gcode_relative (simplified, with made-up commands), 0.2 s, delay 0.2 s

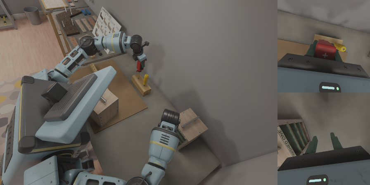R 581 -260 180, 1 -14 -99, -99 -13 1, 44. L 689 285 233, 32 5 -95, 14 -99 0, 42. Base. Camera 277 -419 944, 32 52 -79, 91 -40 11

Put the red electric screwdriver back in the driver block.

T2 G91 G1 X-0.1 Y-0.1 Z-0.7 A0.0 B0.0 C0.0 S32.0
